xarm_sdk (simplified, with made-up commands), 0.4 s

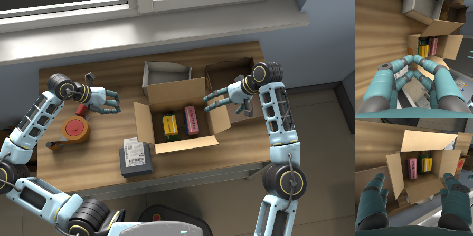R 566 -20 262, -20 40 -90, -40 80 45, 112, tips 19 -66 131, 19 66 131, -19 66 131, -19 -66 131. L 454 345 227, 25 -51 -82, 37 -73 57, 0, tips 19 5 130, 19 -8 131, -19 -7 131, -19 6 131. Base. Camera 143 7 1156, 34 11 -93, 33 -95 0
right.set_servo_cartesian([565.8, -20.1, 261.5, 153.5, -0.3, -153.5])
right.set_gripper_position(850)
right.move_thumb(18.6, -65.9, 131.3)
right.move_index(18.6, 66.1, 130.7)
right.move_middle(-18.6, 66.2, 130.8)
right.move_ring(-18.6, -66.0, 130.7)
left.set_servo_cartesian([453.6, 344.7, 227.2, 144.9, 0.3, 26.8])
left.set_gripper_position(0)
left.move_thumb(18.6, 5.3, 130.1)
left.move_index(18.6, -7.8, 130.6)
left.move_middle(-18.6, -6.8, 130.6)
left.move_ring(-18.6, 6.3, 130.6)
base.move(0.0, 0.0, 0.0)

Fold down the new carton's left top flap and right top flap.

right.set_servo_cartesian([565.9, -20.8, 180.1, 152.4, -0.2, -152.3])
right.move_index(18.6, 66.0, 130.7)
right.move_middle(-18.6, 66.1, 130.8)
right.move_ring(-18.6, -66.6, 130.6)
left.set_servo_cartesian([459.3, 323.4, 144.2, 142.3, 0.0, 27.8])
left.move_thumb(18.6, 3.3, 129.3)
left.move_index(18.6, -4.6, 128.9)
left.move_middle(-18.6, -3.6, 129.6)
left.move_ring(-18.6, 2.6, 128.8)
